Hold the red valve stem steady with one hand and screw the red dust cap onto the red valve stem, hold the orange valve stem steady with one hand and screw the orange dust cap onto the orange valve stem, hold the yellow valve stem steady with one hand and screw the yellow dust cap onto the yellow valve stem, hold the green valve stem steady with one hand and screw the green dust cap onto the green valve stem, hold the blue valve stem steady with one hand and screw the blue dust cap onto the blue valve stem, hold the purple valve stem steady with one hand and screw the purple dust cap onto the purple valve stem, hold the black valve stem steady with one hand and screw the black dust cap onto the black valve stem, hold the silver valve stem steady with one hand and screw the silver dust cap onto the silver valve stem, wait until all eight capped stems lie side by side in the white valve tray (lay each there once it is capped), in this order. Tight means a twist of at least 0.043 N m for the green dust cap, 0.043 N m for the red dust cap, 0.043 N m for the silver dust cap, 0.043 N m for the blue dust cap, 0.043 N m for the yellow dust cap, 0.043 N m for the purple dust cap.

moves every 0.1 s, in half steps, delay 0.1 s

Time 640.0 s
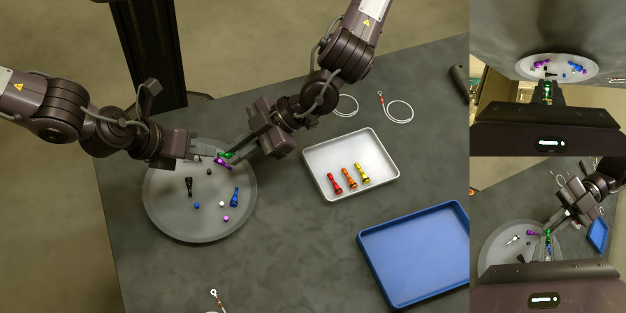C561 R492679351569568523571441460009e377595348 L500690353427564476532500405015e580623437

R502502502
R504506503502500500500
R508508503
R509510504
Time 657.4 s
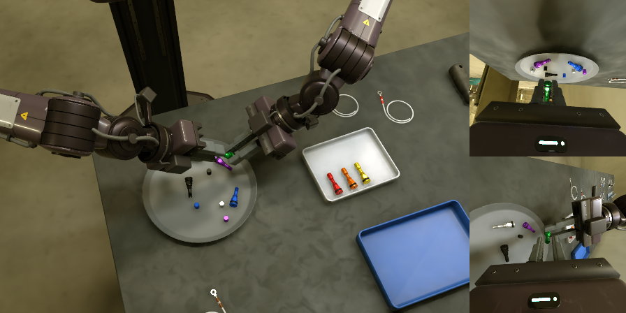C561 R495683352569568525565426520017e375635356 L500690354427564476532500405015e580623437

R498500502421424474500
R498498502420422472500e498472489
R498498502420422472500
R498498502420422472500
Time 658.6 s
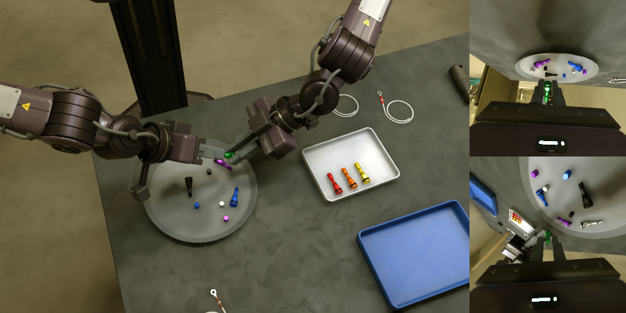C561 R495683352569568525428565525017e374619350 L500690354427564476532500405015e580623437

R498498502420422472500e508472491
R498498502420422472500
R500498502418422471500
R500500502418422471500
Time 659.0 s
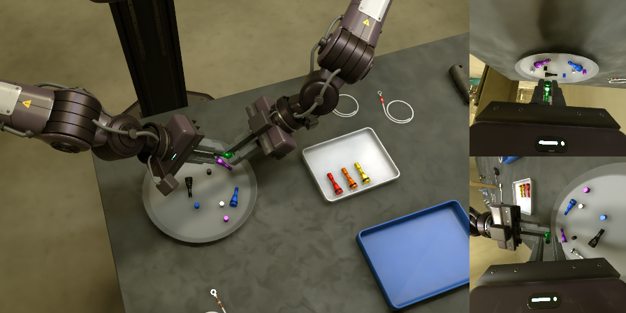C561 R495683352570567524454568442017e375613349 L500690354427564476532500405015e580623437

R498498502419422474500
R498498502419422474500e511466494
R499498504420420472500
R500498502420422472500
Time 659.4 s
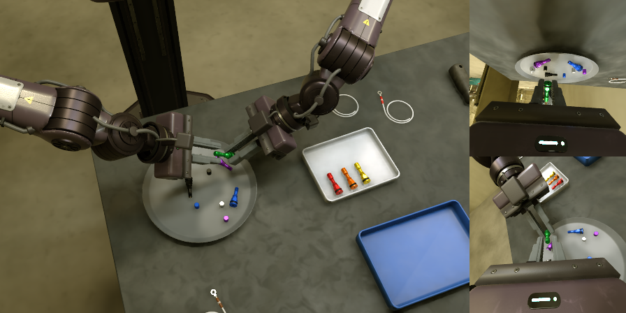C561 R495682352569568525515520403017e377606348 L500690353427564476531500405015e580622437

R498500502420422472500
R498498502425428475483
R498498502454456484500
R498500502485484495500
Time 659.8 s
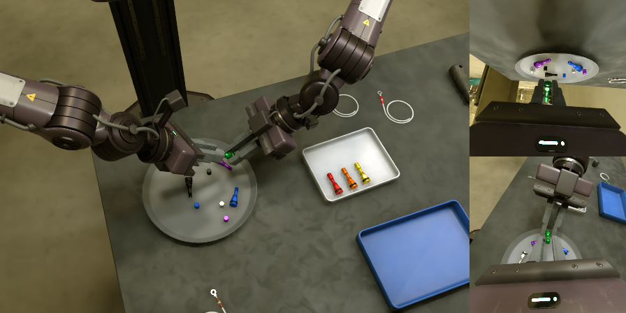C561 R495683352570568524558467425012e379602347 L500690354427564476532500405015e580622437

R498500502498498500500
R498500500506506501500
R498500502534534512500
R498498502565564524500
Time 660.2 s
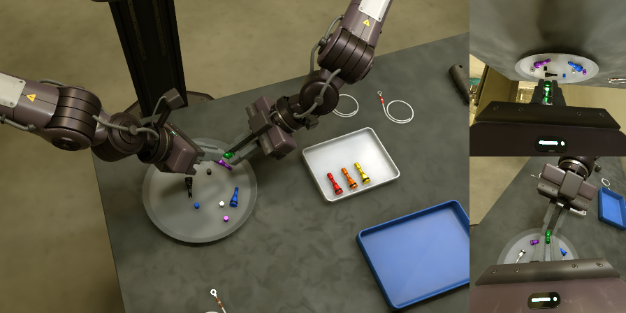C561 R495683352569568525551478417009e378603347 L500690353428564476532500405015e580622437

R498498502578576528500e496524501
R500500502581578526500
R500500502581578526500
R498498502580578528500
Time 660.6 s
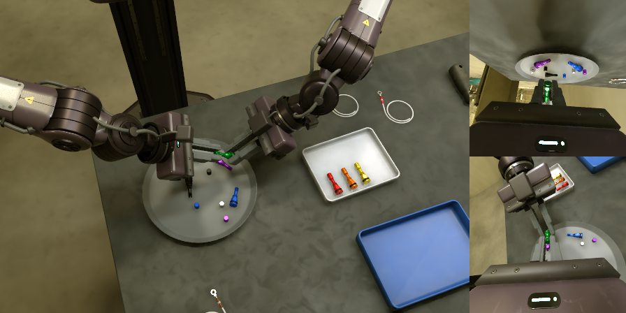C561 R495683352570567525493541409009e376610348 L500690354427564476531500405015e580623437

R498500502580578528500
R500500502580578528500e502522502
R500500502580578528500
R499500504580578528500
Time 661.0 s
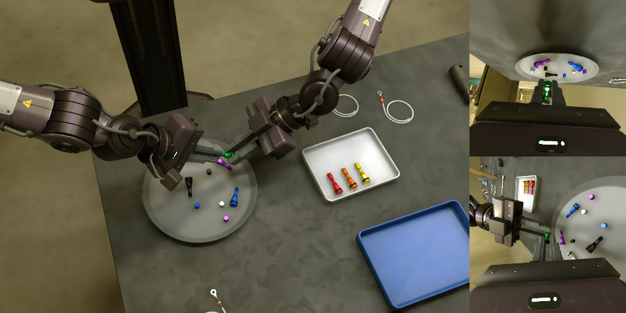C561 R495683352570567525440573469009e375615349 L500690354427564476531500405015e580622437

R497500504580578528500
R498498502580578528500
R500498502580578528500e504520503
R500498502581578526500
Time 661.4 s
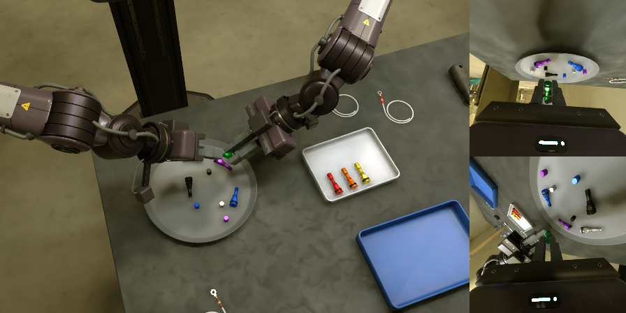C561 R495683352569568524432551552009e374621351 L500690354427564476531500405015e580623437

R500498502581576526500
R499498504580578528500
R500498502580578528500
R500498502581578526500e505520505
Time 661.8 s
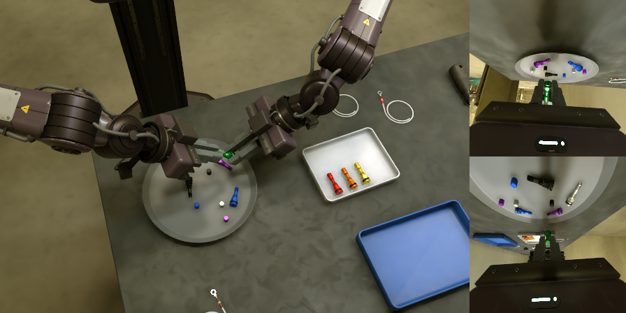C561 R495683352569568524475491596009e374627352 L500690354427564476532500405015e580623437

R500500502581578526500
R500500502581578526500
R500498502581578526500
R500498502581578526500e507520505
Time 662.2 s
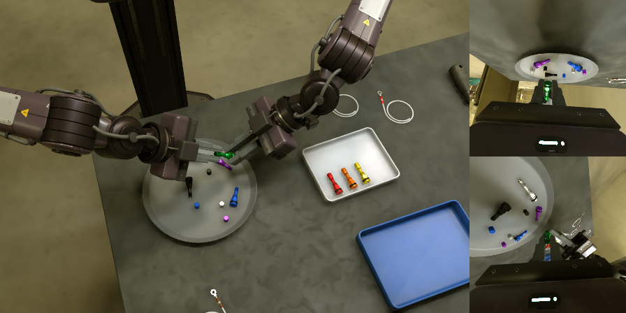C561 R495683352569568524537438569009e374632354 L500690353428564476532500405015e580623437

R500498502581578526500
R500498502575572525514
R498498502546544516508
R498500502515516505500
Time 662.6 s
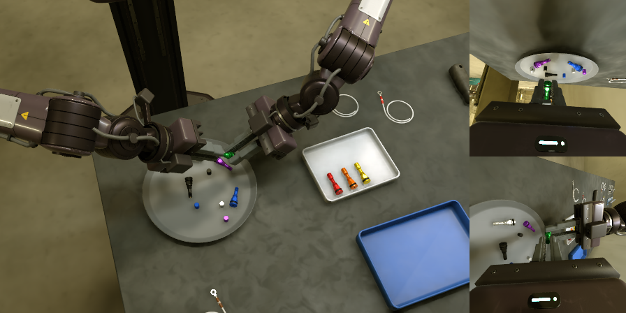C561 R495683352569568525569428506013e375636356 L500690354427564476532500405015e580623437

R500500502
hold
hold
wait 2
R498498502466466488500
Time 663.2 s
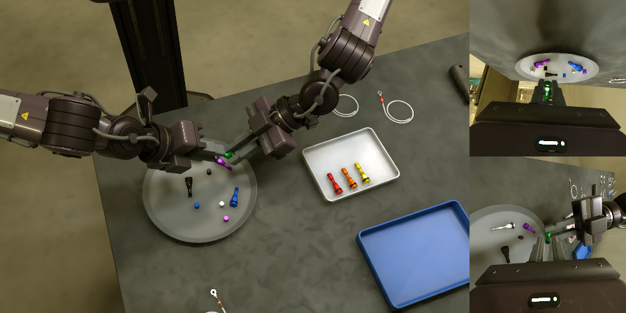C561 R495683352569568524569428504017e375636356 L500690354427564476531500405015e580623437

R498498502431432476500
R498498502420422472500e500472488
R498498500420422472500
R498500502420422472500
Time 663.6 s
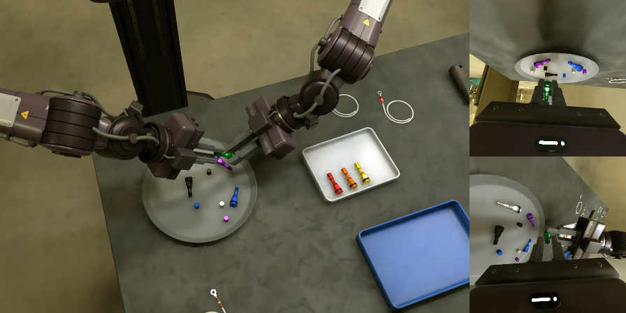C561 R495683352570567525539436566017e374631354 L500690353427564476532500405015e580622437

R498500502418422471500
R498498502417422473500
R500498502419422474500e504472489
R500498502420422472500
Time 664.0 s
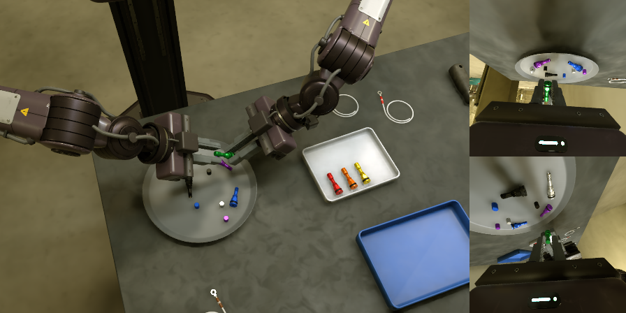C561 R495683352569568524477489597017e374625352 L500690354427564476532500405015e580622437

R498498502420422472500
R498498502420422472500
R500498502420422472500
R498500502420422472500e504468491
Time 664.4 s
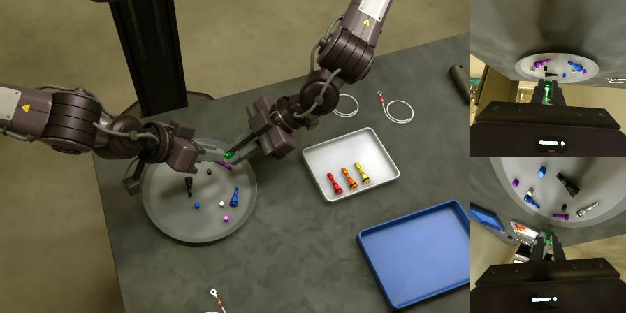C561 R495683352570567525432550554017e374621351 L500690354427564476532500405015e580622437

R498498502420422472500
R498498500418422471500
R500498502418422471500
R500498502420422472500
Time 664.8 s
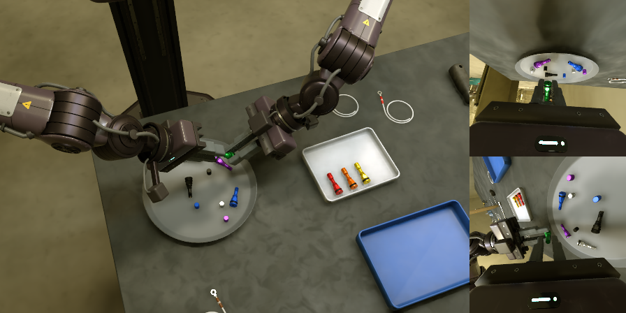C561 R495683352570568525439574471017e375614349 L500690354427564476532500405015e580623437

R497500504419422474500
R498500502420422472500
R500498502420422472500e511472494
R500498502420422472500
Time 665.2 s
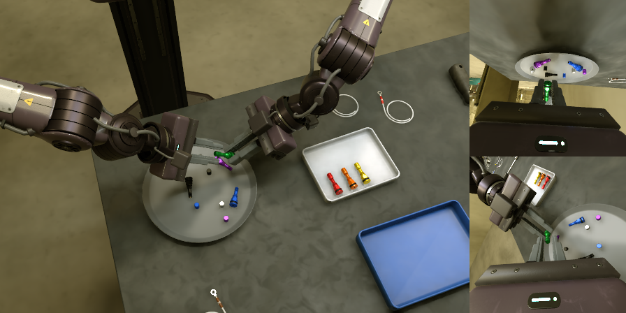C561 R495683352569568525491542410017e377609348 L500690354427564476532500405015e580622437

R498498502420422472500
R498500502420422472500
R498498502425428475483
R498498502454456484500
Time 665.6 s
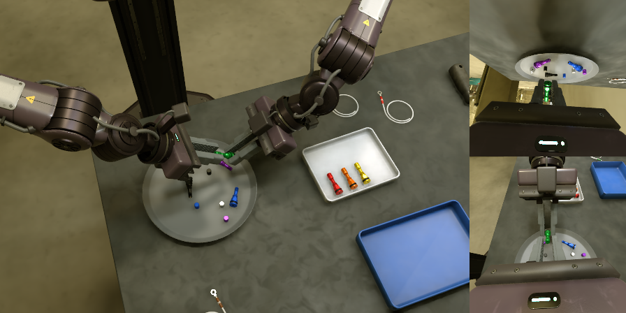C561 R495683352570567525550480416017e378603347 L500690354427564476532500405015e580622437

R500498502485484495500
R498500502498498500500
hold
R498498502
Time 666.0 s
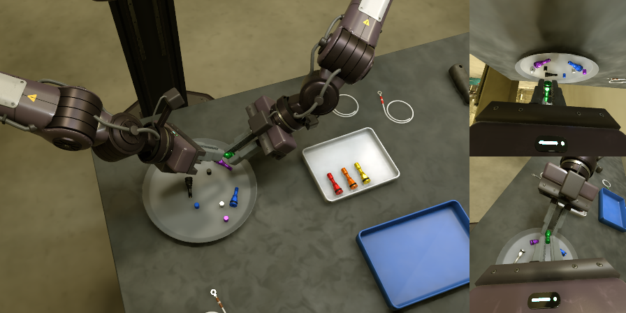C561 R495683352570568525559466426009e379602347 L500690353427564476532500405015e580622437

R498498502506506503500
R500498502534534512500e500508498
R500498502565564522500
R498498502579576526500
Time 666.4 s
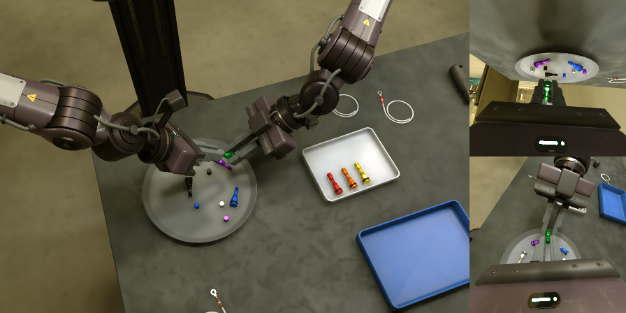C561 R495683352569568525545485412009e378605347 L500690354427564476532500405015e580623437

R498498502580578528500
R498500502578578528500
R498500502580578528500e500524502
R498500502581578526500
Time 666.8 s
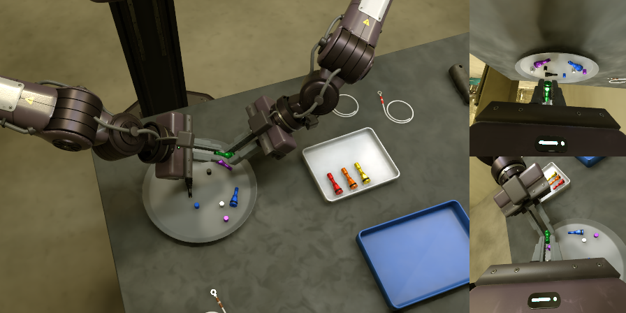C561 R495683352569568525485547413009e376611348 L500690354427564476531500405015e580622437

R500498502580578528500
R498498502580578528500
R500498502580578528500
R498500502580578528500e499520504
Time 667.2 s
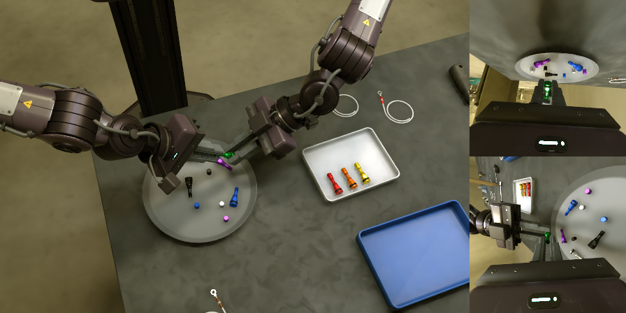C561 R495683352569568525436574479009e375617350 L500690354427564476532500405015e580622437

R498498502580578528500
R498498502580578528500
R500498502580578528500
R500500502580580528500
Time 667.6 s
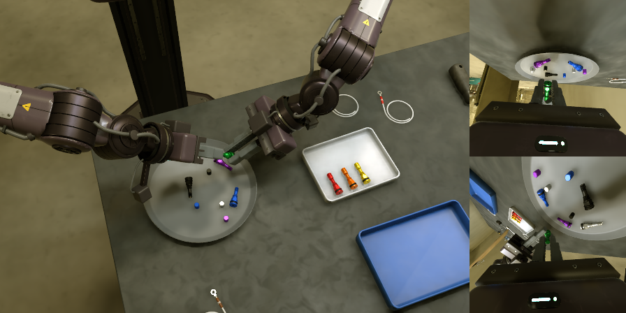C561 R495683352569568525434545560009e374622351 L500690354427564476532500405015e580622437

R500498502581578526500e501518504
R498498502581578526500
R498498502580578528500
R500498502580578528500
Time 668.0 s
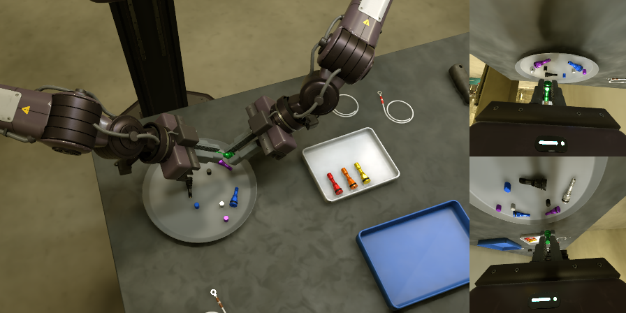C561 R495683352569568524483483597009e374627353 L500690353427564476532500405015e580623437

R500498502581578526500
R500498502581578526500
R498498502581578526500
R498498502581578526500e505518507
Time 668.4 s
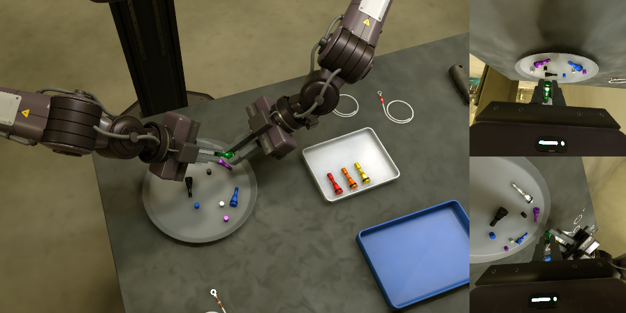C561 R495683352569568524544433560009e375633355 L500690354427564476532500405015e580623437

R498500502575572525515
R500500502546544516508
R500498502515514505500
hold
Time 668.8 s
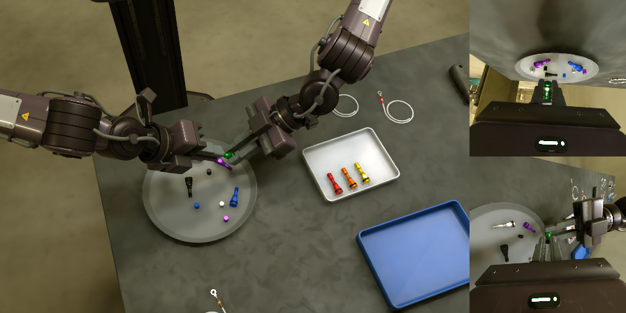C561 R495683352569568525569428504009e376636356 L500690354428564476532500405015e580622437

R498498502
hold
R498500502494494497500
R498500502466466488500
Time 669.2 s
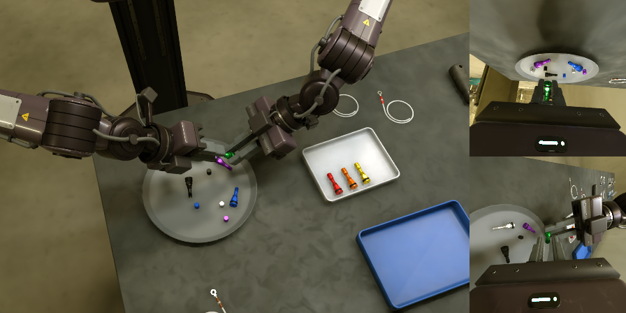C561 R495683352569568525569428505017e375636356 L500690354427564476532500405015e580622437

R500498502433438478500
R500498502422424472500
R498498502420422472500e500474488
R498498502418422471500
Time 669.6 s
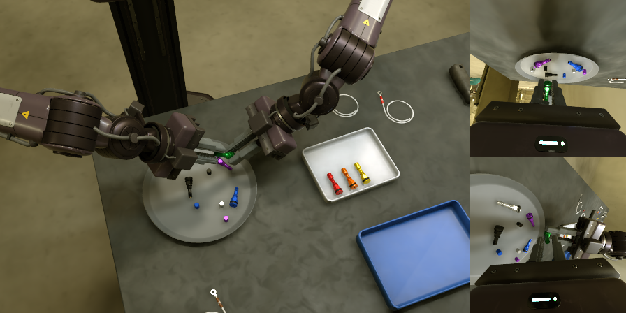C561 R495683352569567525539436566017e375631354 L500690354427564476532500405015e580623437

R498498502420422472500
R498498502419422474500
R498500502419422474500e504472489
R499500504420422472500
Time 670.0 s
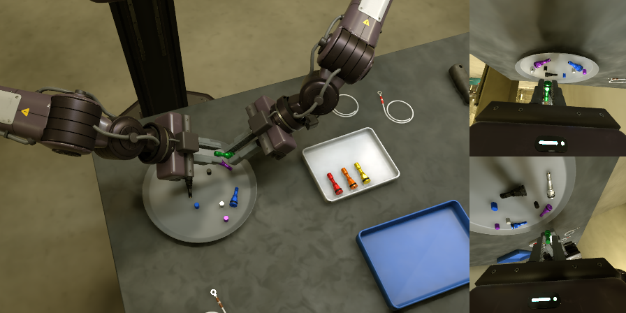C561 R495683352569568525477489597017e374626352 L500690354427564476532500405015e580623437

R500498502418422471500
R498498502420422472500
R498498500420422472500
R498498500420422472500e506472491
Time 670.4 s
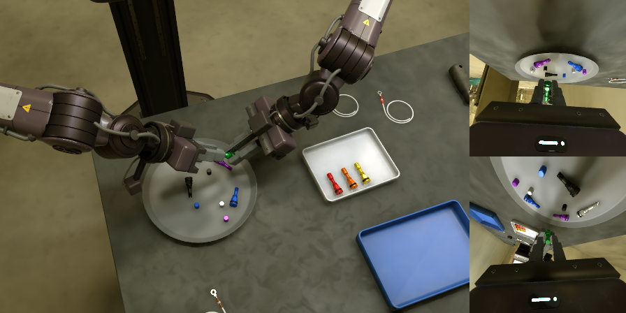C561 R495683352569568525432550554017e374621351 L500690354427564476532500405015e580623437

R498498502420422472500
R500498502418422471500
R500500502420422472500
R498498502419422474500
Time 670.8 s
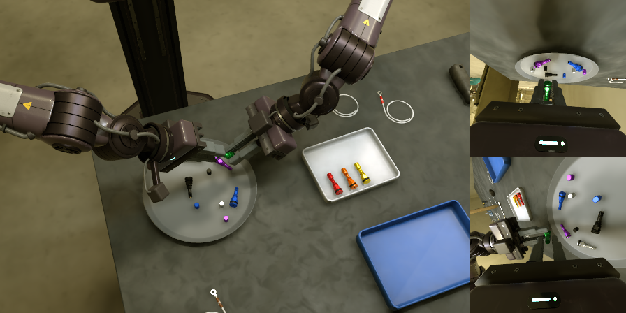C561 R495683352570568525439574471017e375615349 L500690354427564476532500405015e580623437

R498498502420422472500e507470493
R500498502420422472500
R500498502420422472500
R497498504420422472500
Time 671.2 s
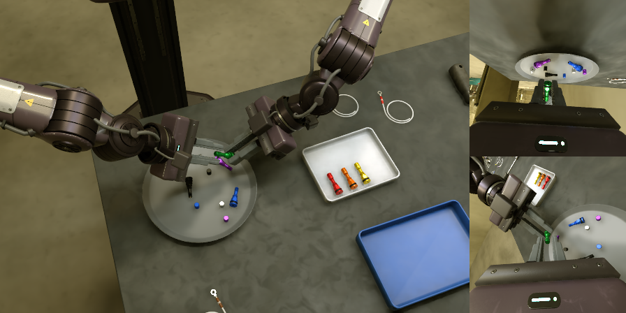C561 R495683352569568525491542410017e377609348 L500690354427564476532500405015e580623437

R497500504420422472500
R498500502420422472500e514468492
R498498500418422471500
R500498502418422471500
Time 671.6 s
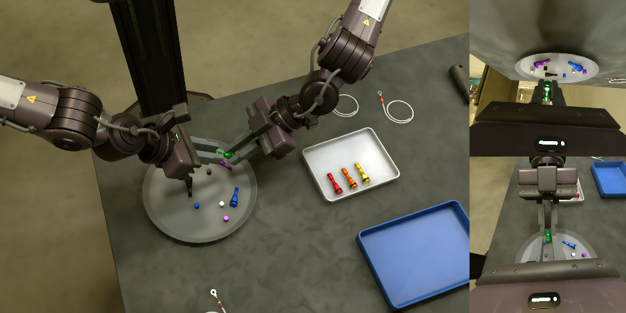C561 R495683352570567524550479416017e379602347 L500690354427564476532500405015e580623437

R500498502425428475483
R498498502454456486500
R498500502485484495500
hold
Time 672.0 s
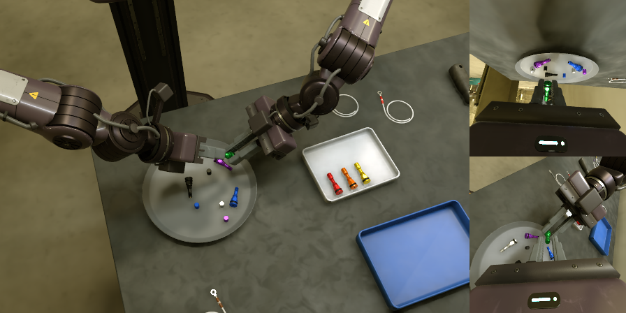C561 R495683352569568524571441461009e380599347 L500690354427564476532500405015e580623437

hold
hold
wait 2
R498498502534534512500
R498498502569568524500
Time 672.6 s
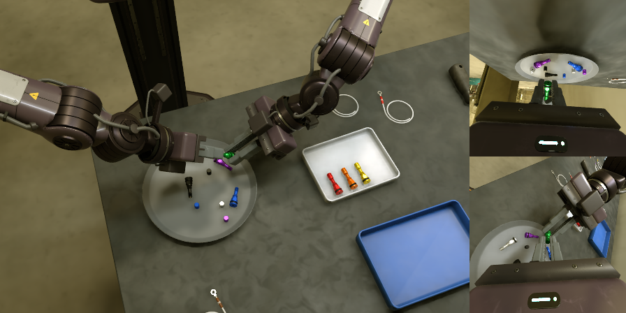C561 R495683352569568525570444457009e380600347 L500690354427564476532500405015e580623437

R500500502581578526500
R500500502581578526500e494528501
R498498502580578528500
R500498502580578528500
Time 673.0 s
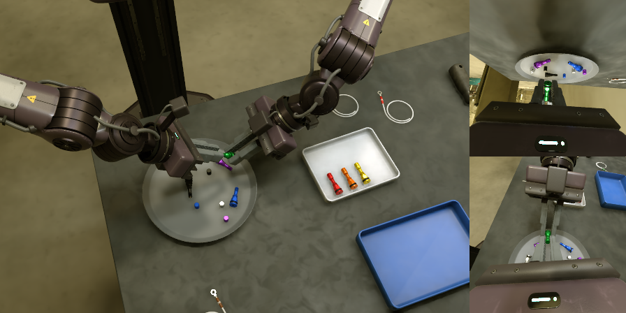C561 R495683352569568525533501405009e377606347 L500690354427564476532500405015e580623437

R500500502580578528500
R498500502580578528500
R498500502578578528500
R500500502578578528500e499524504
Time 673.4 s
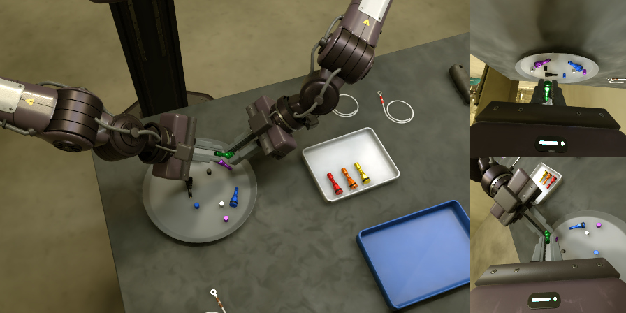C561 R495683352569568525470558424009e376613349 L500690354427564476532500405015e580623437

R500498502580580528500
R500498502580580528500
R500500502581578526500e499522504
R500500502581578526500
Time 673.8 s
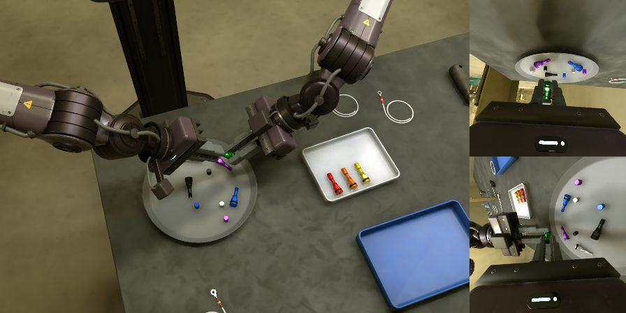C561 R495683352569568524430571500009e375618350 L500690354427564476531500405015e580623437

R498498502580578528500
R498498502580578528500
R500500502580578528500
R500500502580578528500
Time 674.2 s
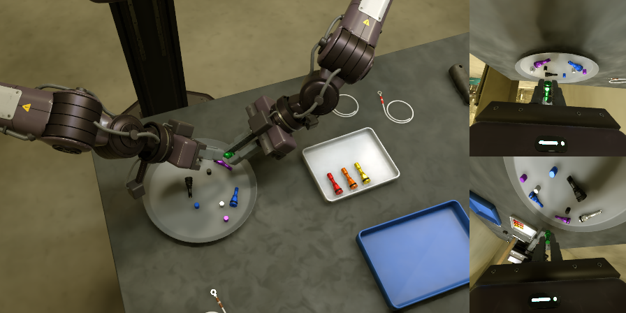C561 R495683352569568524443531576009e374624352 L500690354427564476532500405015e580623437

R500498502581578526500e503518505
R500498502581578526500
R500498502581578526500
R498500502582580529500
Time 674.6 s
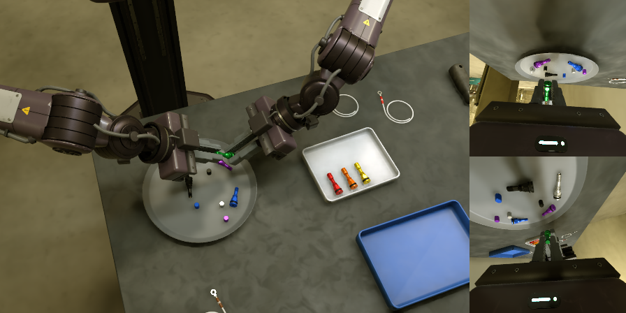C561 R495683352569568524498468595009e374629353 L500690353427564476531500405015e580623437

R498500502580578528500
R500498502580578528500
R500498502582580529500e505520507
R500500502575574525500
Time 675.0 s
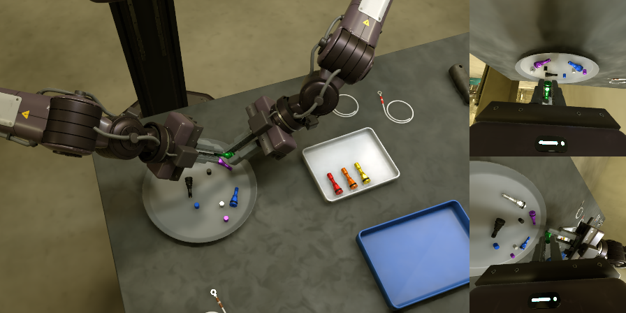C561 R495683352569568525555428542009e375634355 L500690354427564476531500405015e580623437

R500500502546544514500
R498498502515514505500
hold
hold
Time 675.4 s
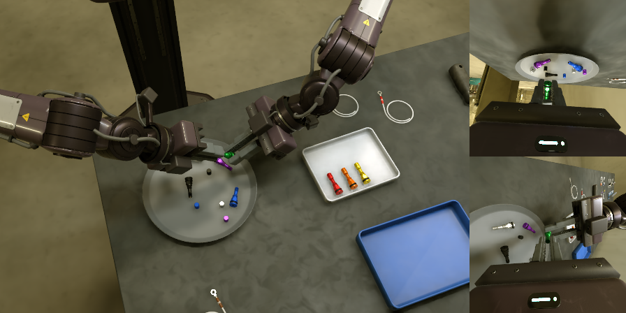C561 R495683352569568525569428505009e376636356 L500690354427564476531500405015e580623437

R500500502500502500515
R500500502500502500511
hold
hold
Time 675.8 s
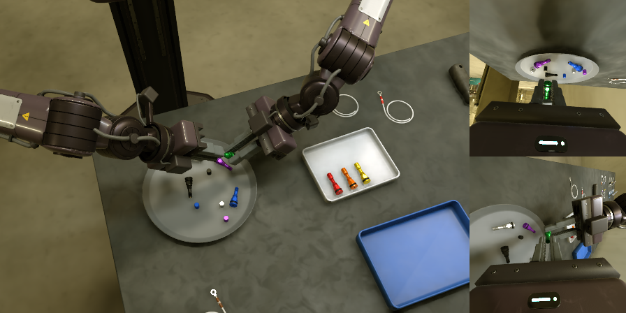C561 R495683352569568524569428504009e375636356 L500690354427564476531500405015e580623437

hold
hold
R498496502
R492492501
R486488498
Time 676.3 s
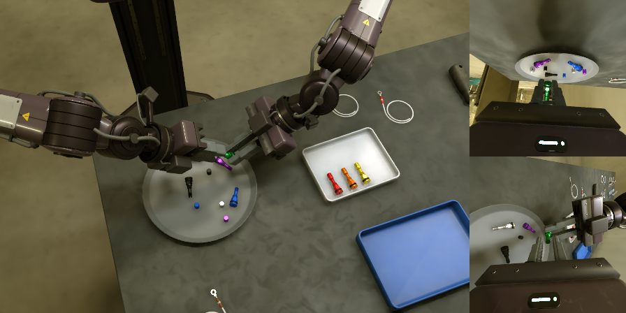C561 R495683352569568524569428504020e375636356 L500690353427564476532500405015e580623437

R482482497
R479480494500498500500 L500498502
R483490493491492503500 L514498500495506493500
R489502492481484507500 L533498500489516482500
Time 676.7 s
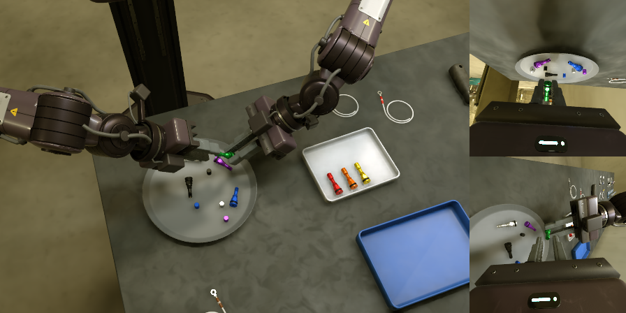C561 R491679350569568524569428506020e373633356 L501690354428565476531499405015e580622437

R492514486465468516500 L561500499479532468500
R489524480451452524500 L590500496472548454500
R486528473444436531500 L617502494469566444500
R485530471442424539500e595432456 L631502495472578438500e494446454
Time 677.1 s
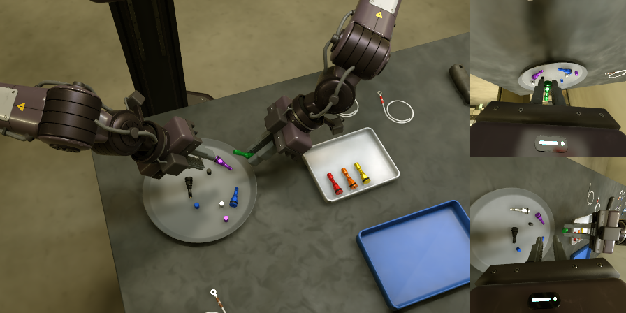C561 R489684346552583519570446546020e384626349 L517690353442580482499477403015e581615433

R485530469448418542500e609400458 L639504496479586437500e485442447
R483528469456418543500e617380472 L639506496484588440500
R482526466469428539500e611392491 L637508496493586448500e478456443
R483524469480444533500e598422507 L635512497500578455500e473458444
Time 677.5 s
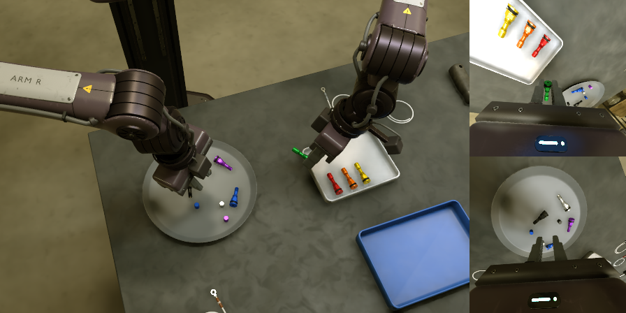C561 R486691339515599506534489593020e407603343 L548692351475597496431480431015e578604423

R488520474488464520500e567458510 L625512494504560466500e474468451
R491514480494482509500 L611512493504540476500
R494508489497494504500 L580508494502520488500
R496506497 L549506499501506496500
